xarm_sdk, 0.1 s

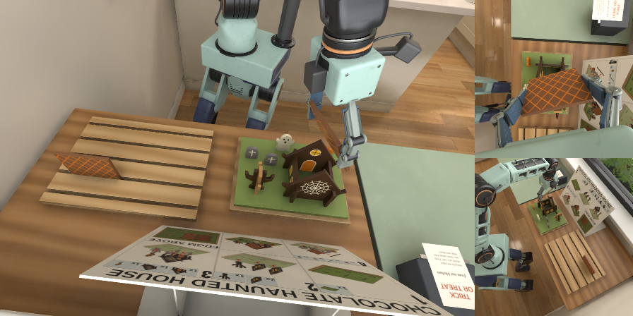R 411 382 202, -7 22 -97, 78 62 8, 121. Camera 772 340 545, -54 -21 -81, -45 89 7
arm.set_servo_cartesian([410.8, 382.0, 201.8, 175.2, -12.4, 129.4])
arm.set_gripper_position(746)

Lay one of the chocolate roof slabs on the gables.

arm.set_servo_cartesian([394.6, 413.8, 176.4, 177.0, -16.2, 121.0])
arm.set_gripper_position(692)
